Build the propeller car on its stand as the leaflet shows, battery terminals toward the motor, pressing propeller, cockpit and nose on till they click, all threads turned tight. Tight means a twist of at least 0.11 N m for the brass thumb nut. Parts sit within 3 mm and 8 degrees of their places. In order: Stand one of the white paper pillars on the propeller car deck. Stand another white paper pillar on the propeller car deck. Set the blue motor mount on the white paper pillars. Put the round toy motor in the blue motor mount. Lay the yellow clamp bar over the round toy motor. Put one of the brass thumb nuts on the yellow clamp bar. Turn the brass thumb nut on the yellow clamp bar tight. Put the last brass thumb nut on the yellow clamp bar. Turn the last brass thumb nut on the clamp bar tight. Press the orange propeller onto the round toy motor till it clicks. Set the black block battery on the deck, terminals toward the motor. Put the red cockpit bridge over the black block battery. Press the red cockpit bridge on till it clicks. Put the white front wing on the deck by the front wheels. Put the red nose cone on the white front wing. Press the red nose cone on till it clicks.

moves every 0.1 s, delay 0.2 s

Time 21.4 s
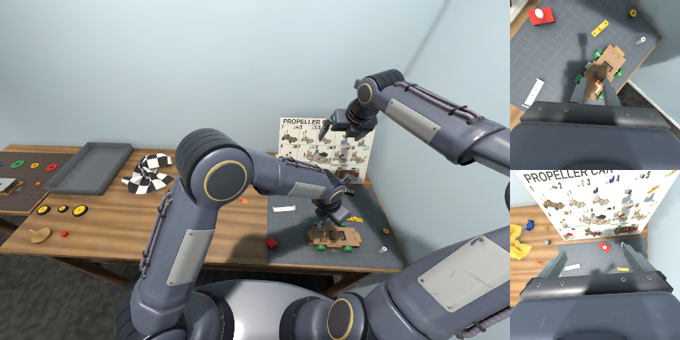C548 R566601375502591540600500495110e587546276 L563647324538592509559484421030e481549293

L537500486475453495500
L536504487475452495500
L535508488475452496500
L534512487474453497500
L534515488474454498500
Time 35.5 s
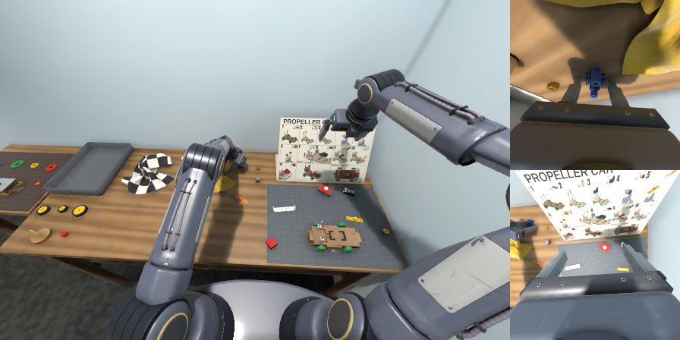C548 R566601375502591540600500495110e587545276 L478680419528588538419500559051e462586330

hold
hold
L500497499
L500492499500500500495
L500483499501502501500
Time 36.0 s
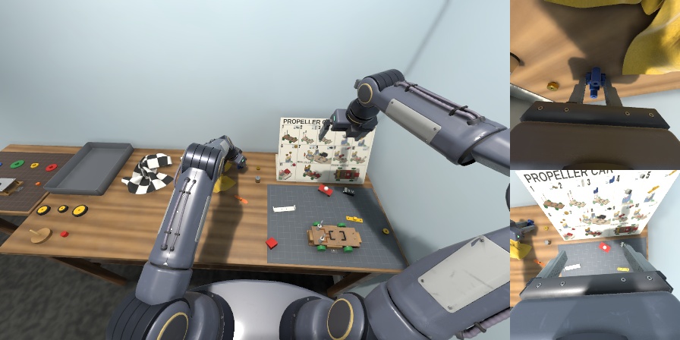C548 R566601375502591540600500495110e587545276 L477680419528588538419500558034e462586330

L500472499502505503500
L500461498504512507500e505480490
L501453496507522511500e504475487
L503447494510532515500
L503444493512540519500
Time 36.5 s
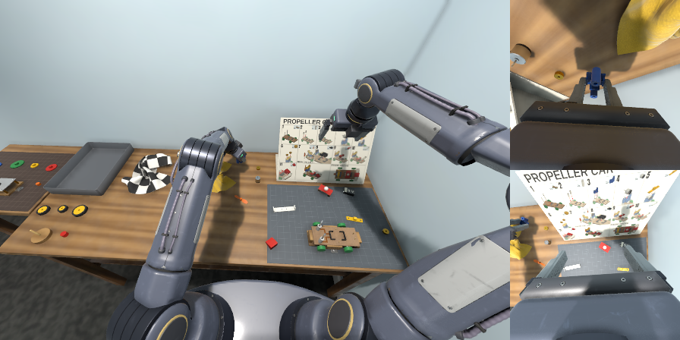C548 R566601375502591540600500495110e587545276 L478667419526588538427492568034e463579327

L504443493513545522500
L505445493513546523500
L507448490513546523500
L511456484513546523500
L517468476512546523500
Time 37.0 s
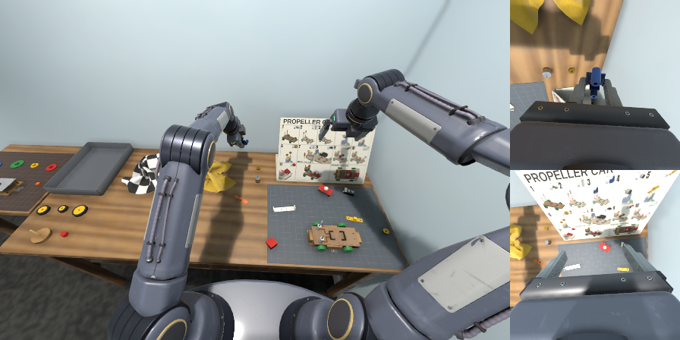C548 R566601375502591540600500495110e587546276 L480638416523589539502459591034e461564318

L523480469511546524500
L529490463511546524500
L533496457511547524500
L534499455510547524500
L534499455509546524500
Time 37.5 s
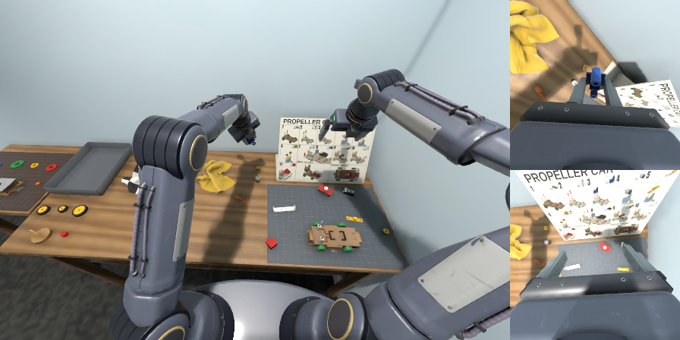C548 R566601375502591540600500495110e587546276 L492626401519589541582463543034e461551306

L533499456509545524500
L534499455509546525500
L533500456508546525500
L535500455508547525500
L534499455507546525500
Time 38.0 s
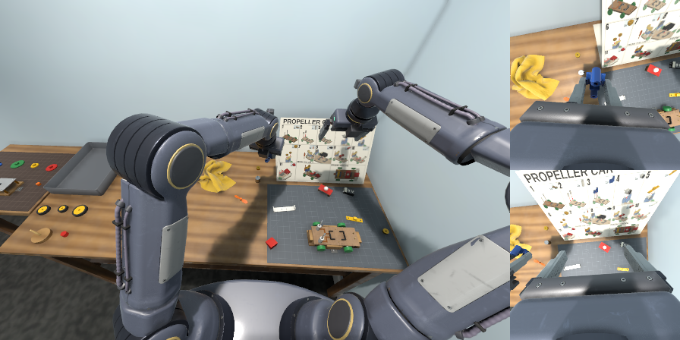C548 R566601375502591540600500495110e587546276 L510625378514589543591505459034e464542292

L534499455507546525500
L534499455506546525500
L533499456506546525500
L534500455505547526500e515500489
L534500455505547526500
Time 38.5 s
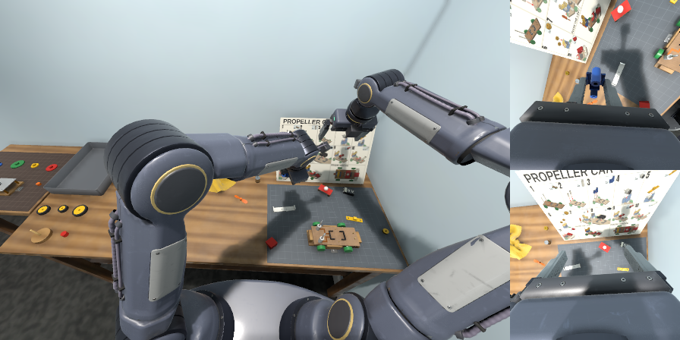C548 R566601375502591540600500495110e587546276 L529625355510589544520542411034e468539284

L533501456505546526500
L532503457505546526500
L529510462504546525500
L524520468503545525500
L519532474502543525500
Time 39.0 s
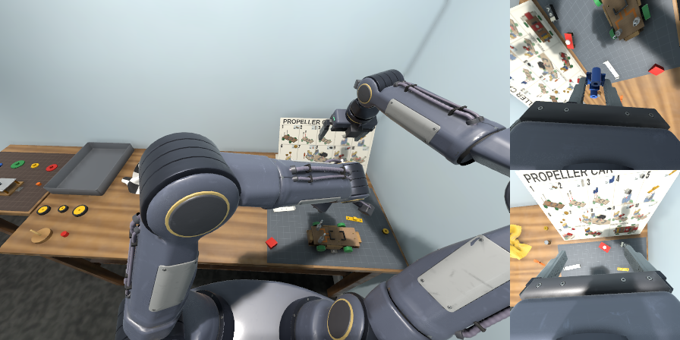C548 R566601375502591540600500495110e586546276 L547627332505589546430536439034e477540279

L512539482502537521500
L507539489502528516500
L503533493501519510500
L502524495500510505500
L500514498500504502500
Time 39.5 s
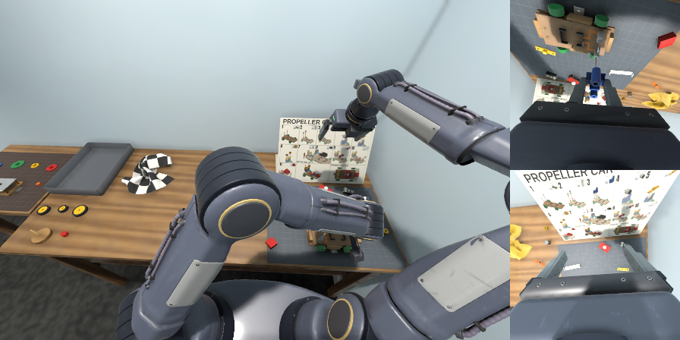C548 R566601375502591540600500495110e586546276 L555645322502588547400503499034e489548282

L499508499
hold
hold
hold
hold
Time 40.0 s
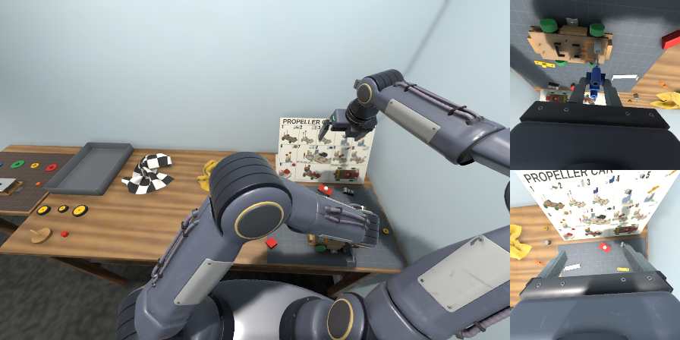C548 R566601375502591540600500495110e586546276 L555651321502588547400500505034e492551283

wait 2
L499501499
L499503499501499500500
L499505499
L499507499
L498512499
L499516499
L499519499
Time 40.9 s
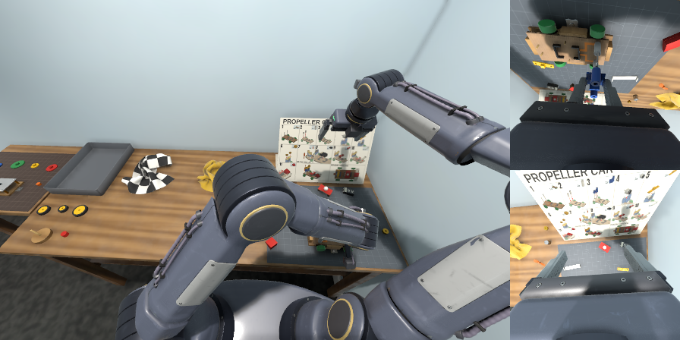C548 R566601375502591540600500495110e586546276 L555653321502588548400500504034e494552282

L499518499
L499514499
L500507499
hold
L499500499
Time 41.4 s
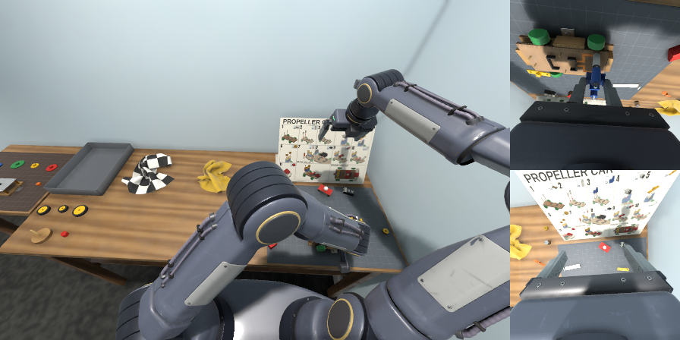C548 R566601375502591540600500495110e586546276 L555662321502588548400500504034e498556283

hold
hold
R499499499500500500460 L499499499500500499510
R499499499500500500460
R499499499500500500460
hold
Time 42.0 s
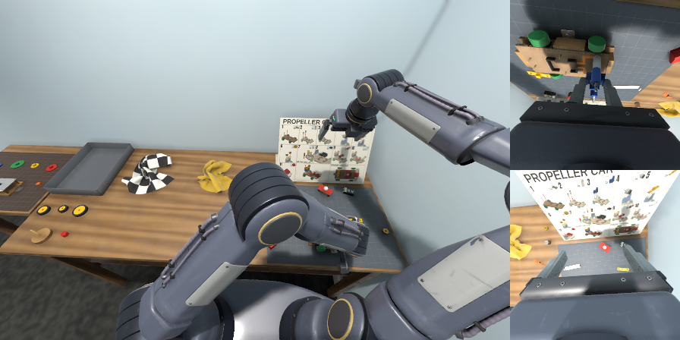C548 R566601375502591540600500495110e586546276 L555663321502588548400500504034e499556283

R499499499500500500460
R499499499500500500460
R499499499500500500460
R498499499500500500460
R498499499500500500472
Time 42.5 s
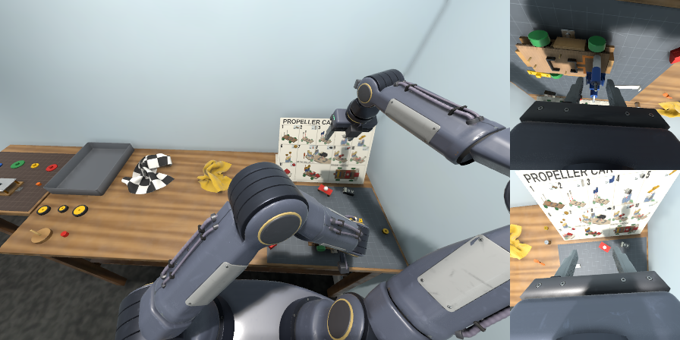C548 R566601375502592540600500495059e586546277 L555663321502588548400500504044e499556283

hold
hold
hold
L499497499
L499492499
L498484500
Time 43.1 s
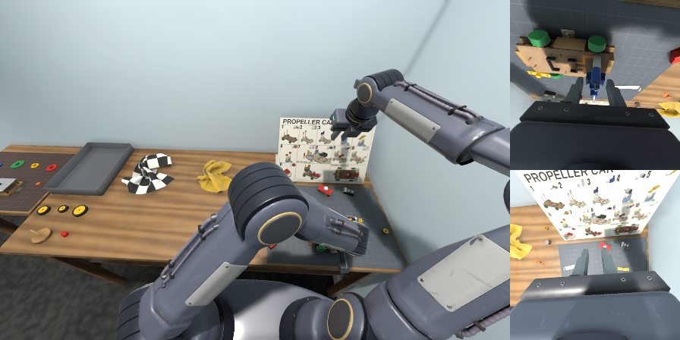C548 R565601375502592540600500495024e586546277 L555663321502588548400500504044e499556283

L497475501500499500500
L492469503500495498500
L484466507500489494500
L471468513499481490500
L459471520499474486500
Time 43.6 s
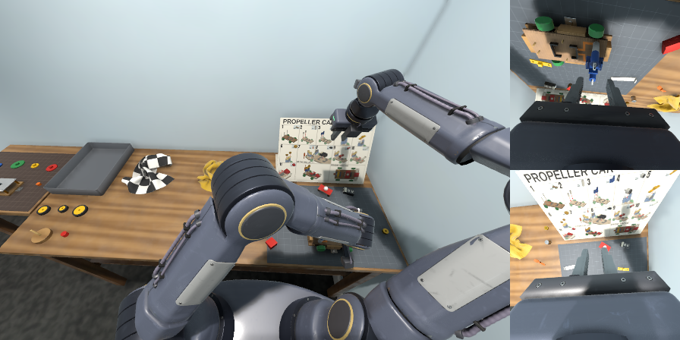C548 R565601375502592540600500495024e586546277 L553652322502588548400503499044e493551283

R499499499 L453476523499469483500
L449478526498465482500e461481494
L447479526498464482500
L445478527498463481500
L445478527498463481500
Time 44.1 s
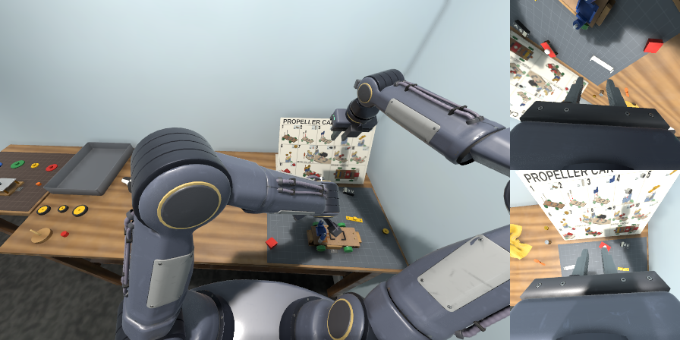C548 R566601375502592540600500495024e587546277 L531638334502589546418528449044e474540281

L446478526498463482500
L446478526498463483500
L447478526498464483500
L447479527499464482500
L446478527499463482500
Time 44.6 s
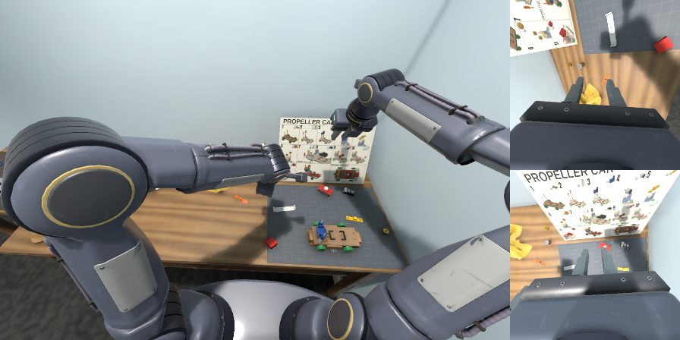C548 R566601375502592540600500495024e587546277 L502626348502590544481544412044e453534277

L447478526498464483500
L447478526498463483500
L446478527498462483500
L447479527499463483500
L447479526499464483500
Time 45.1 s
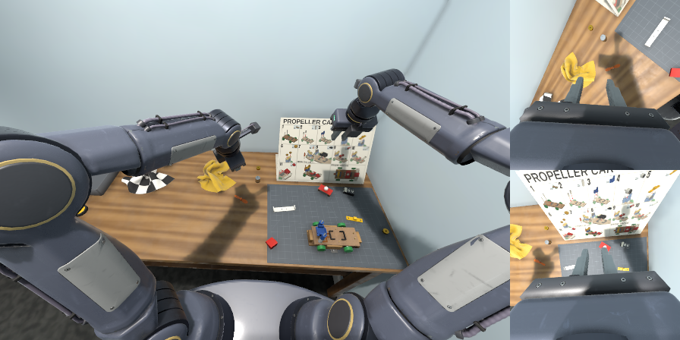C548 R566601375502592540600500495024e587546276 L474615363502591542554535423044e439533274

L447479526498464484500
L450479525498465485500
L456482522499469486500e502503512
L465486517500475489500
L476489511500483493500
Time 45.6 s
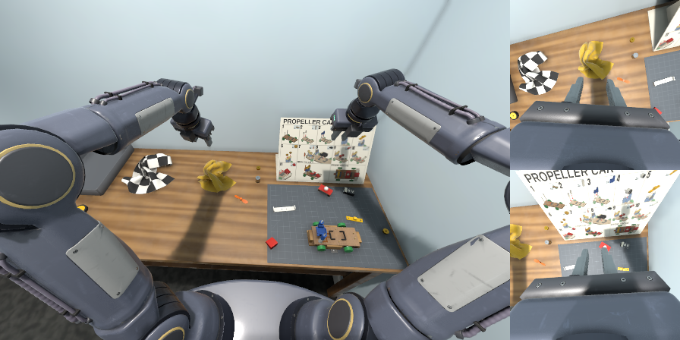C548 R566601375502592540600500495024e587546276 L448604377502591540596510474044e434534277

L488494505500491496500
L495497502
hold
hold
hold
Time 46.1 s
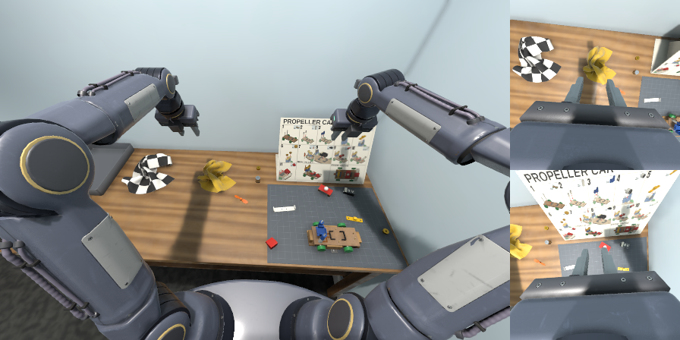C548 R566601375502592540600500495024e587546276 L438601381502591541600500496044e435535280

hold
L500500498
L501500498
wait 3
B500504500
B500516500
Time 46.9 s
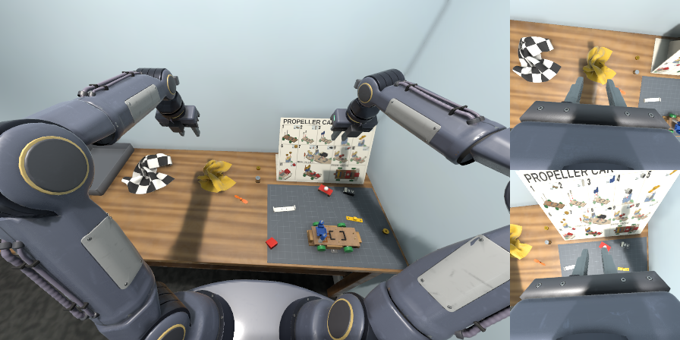C548 R566601375502592540600500495024e587546276 L439601381502591541600500496044e435535280

B499533501
B499546501
B499552501
B499549501
B499541501
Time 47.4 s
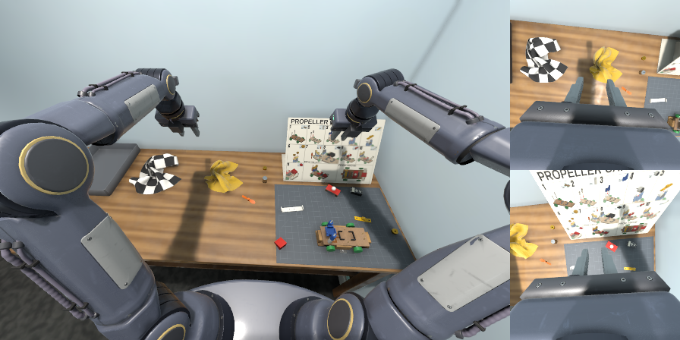C548 R565601375501592540600501495024e586546277 L438601381502591541600500496044e433535280

B500526500
hold
hold
hold
hold
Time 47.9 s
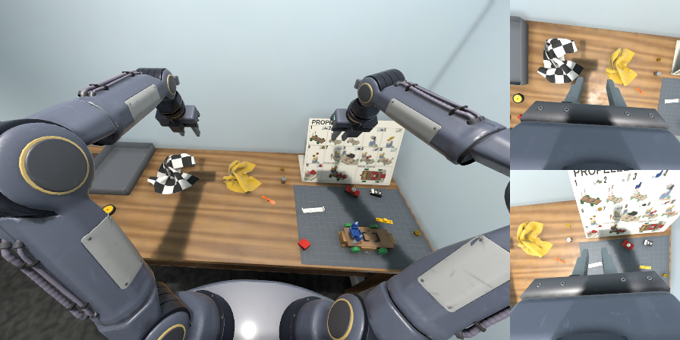C548 R566601375502592540600500495024e588546276 L439601381502591541600499496044e436535280

hold
hold
hold
hold
R496504500
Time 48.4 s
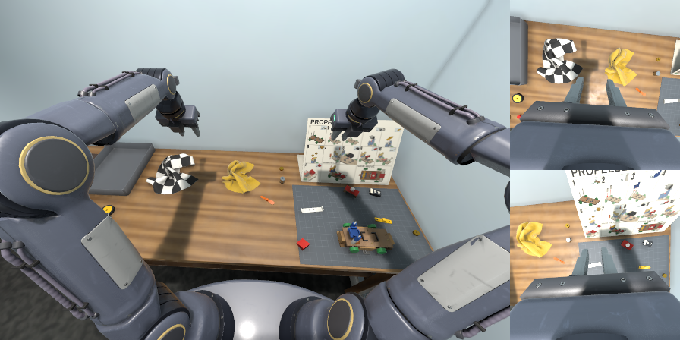C548 R566601375502592540600500495024e587546276 L439601381502591541600500496044e435535280

R491511502
R484522505500499500500
R478532507
R471542509501498500500
R466547510
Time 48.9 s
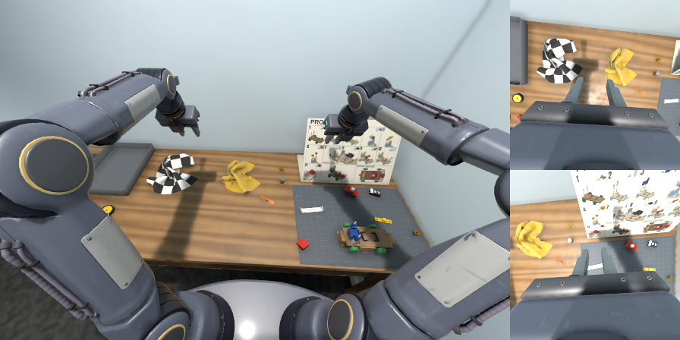C548 R561608377501592540600500496024e587547279 L439601381502591541600500496044e435535280

R464550511501498500500
R465549511501498500500e491518535
R465550511501498500500e488521536
R465549511501498500500e484522535
R467548510e482523534
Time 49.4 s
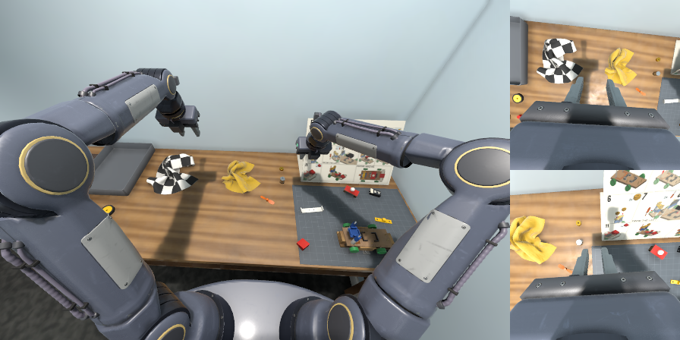C548 R544633383500591541600500499024e583554294 L439601381502591541600500496044e435535280

R472544510501499500500
R481536508501499500500
R487530506
R494519504
R498510502
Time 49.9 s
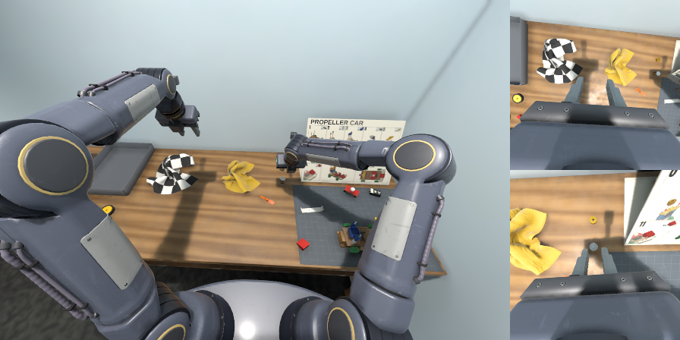C548 R529656388500591542600500501024e574564310 L439601381502591541600500496044e435535279

R500503500
R501500499
hold
hold
hold
hold
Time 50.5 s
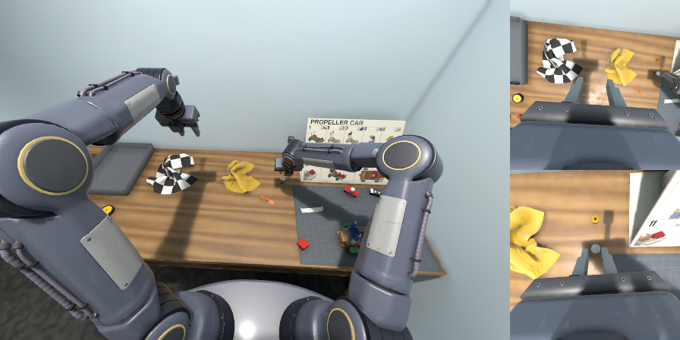C548 R528661390499591542600500501024e572567313 L439601381502591541600500496044e435535279

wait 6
R500503500
R500508501
R500515502
R500519503
R500519503
R500516503
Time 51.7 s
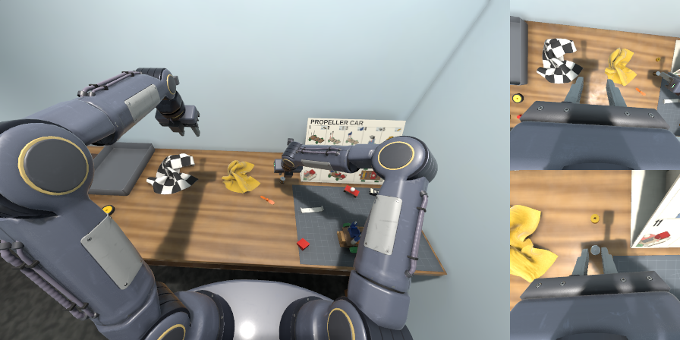C548 R529665390500591542600500501024e572569315 L439601381502591541600500496044e435535279

R500512502
R499508500
hold
hold
hold
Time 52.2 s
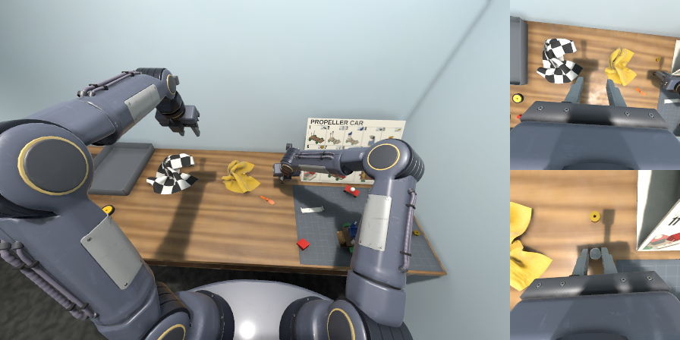C548 R528672392499591542600500501024e570574318 L439601381502591541600500496044e435535279

R501499500500500500476
hold
hold
hold
hold
hold
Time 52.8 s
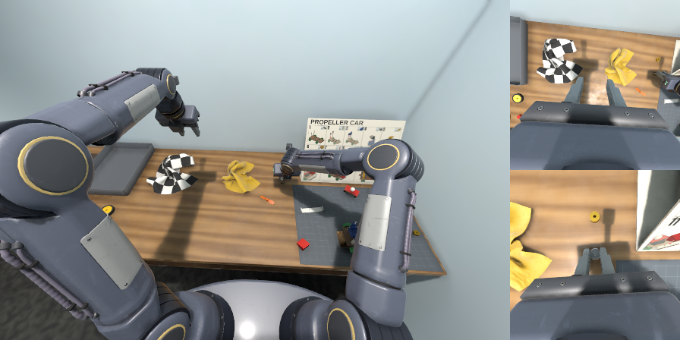C548 R528672392499591542600500501011e570574318 L439601381502591541600500496044e435535279

R500497499
R500492499
R501485497500499499500e505495496
R503478493499497496500e505491493
R510475486497494491500
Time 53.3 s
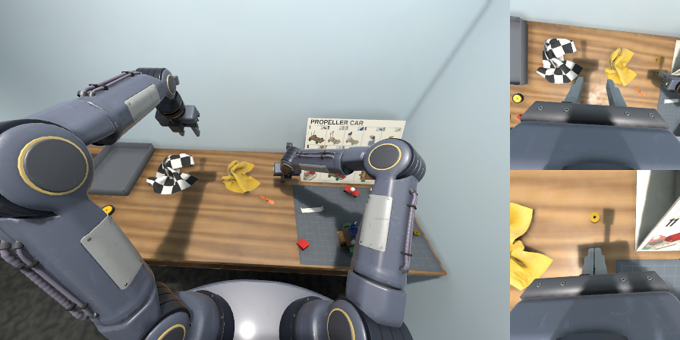C548 R529670392500591542600500501001e570573318 L439601381502591541600500496044e435535279

R516473476495490485500
R524474466492485478500
R531478456487480472500
R536481450483478468500
R537483447480477467500
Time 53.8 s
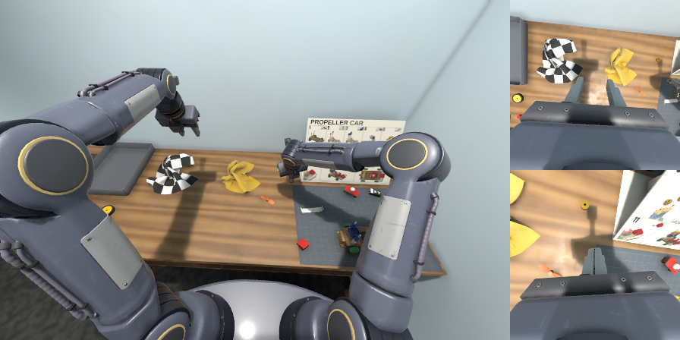C548 R537658381517592535595475521001e571564311 L439601381502591541600500496044e435535279

R537485447478477469500e496487489
R537487447476478470500e498491491
R538491447473480471500
R538494445471481472500
R538496445469482473500
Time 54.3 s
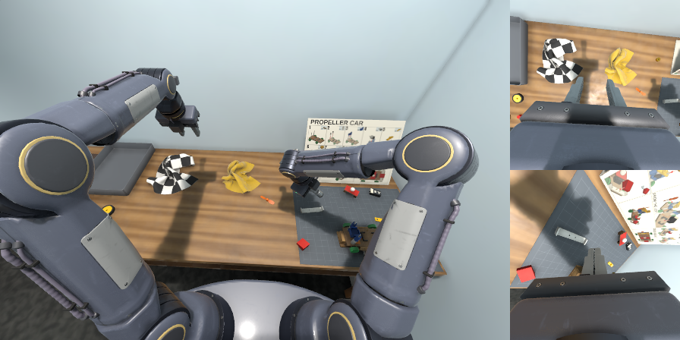C548 R556650354556581517553450569001e570554303 L439601381502591541600500496044e435535280

R538498445467483474500
R533502451469487477500
R528506458473490481500
R521510467479494485500
R513513479486497491500
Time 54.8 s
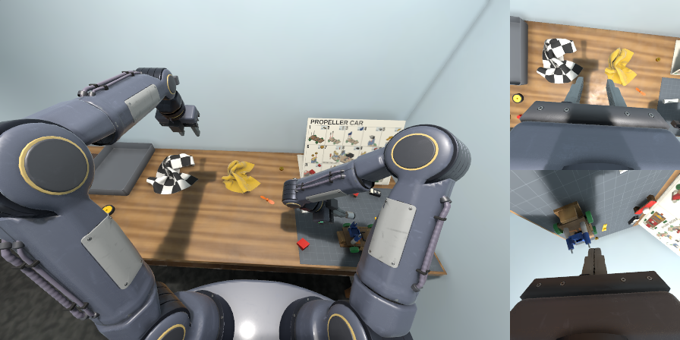C548 R574649327585553500511483598001e566554304 L439601381502591541600500496044e435535280

R506513490493498495500
R503511494497499498500e500513511
R501507497
hold
hold
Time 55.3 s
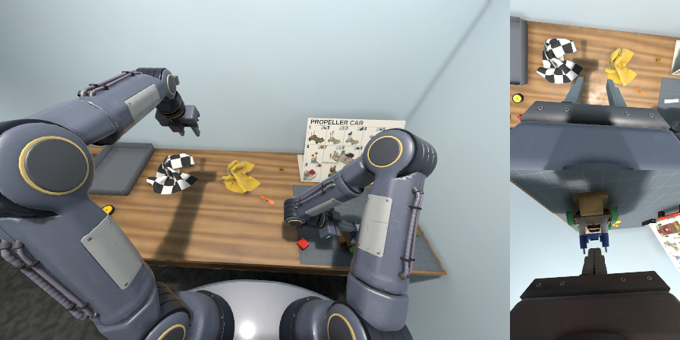C548 R580655319591542496505500600001e564562312 L439601381502591541600500496044e435535280

hold
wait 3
R500501499
R499503499500500499500
R499505499
R500507499
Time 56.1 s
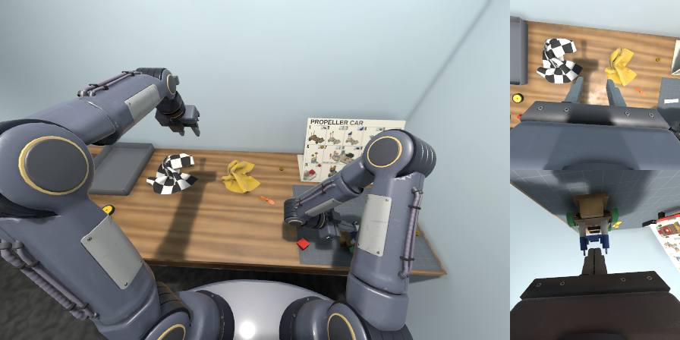C548 R579656319591542496505500600001e564563313 L439601381502591541600500496044e435535280

R500507499
R500508499
R500506499
R500504499
hold
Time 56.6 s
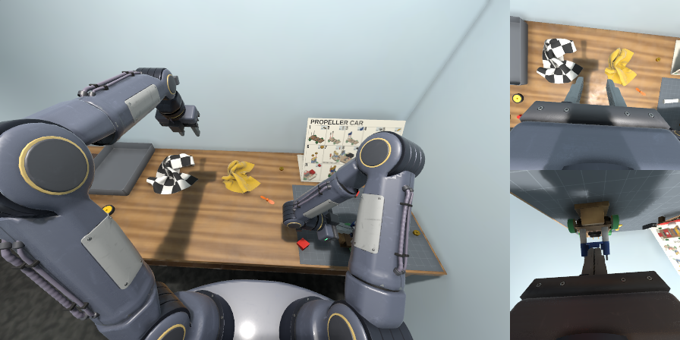C548 R579660319591541496505500600001e563567316 L439601381502591541600500496044e435535280

hold
hold
R500500499500500500527
hold
hold
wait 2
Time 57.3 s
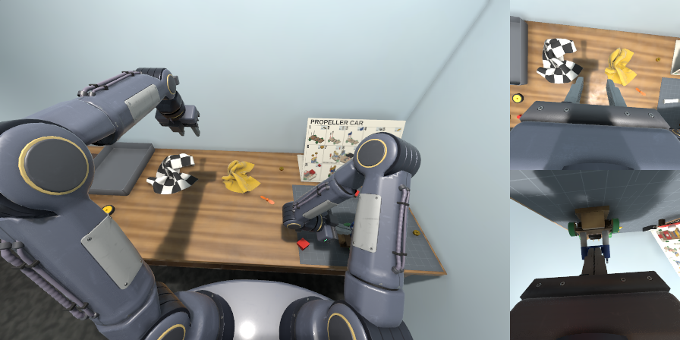C548 R579661319591541496505500600001e562568317 L439601381502591541600500496044e435535280

hold
R498498499
R494496500
R490494502502500501500
R487492506505502502500
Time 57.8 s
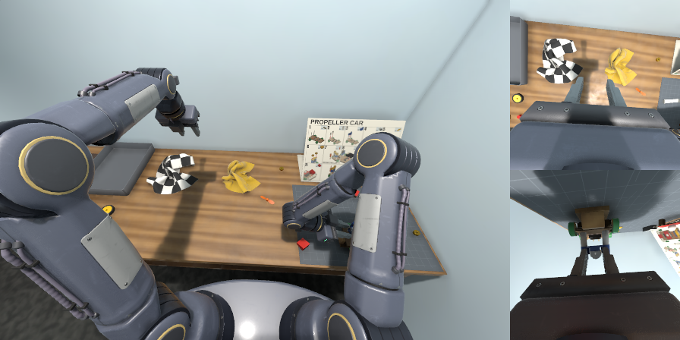C548 R579661319591541496505500600028e562568316 L439601381502591541600500496044e435535280

R489492514512506504500
R494493523520511508500
R502494533529516512500
R512496541535521514500e526487482
R518498546536525516500
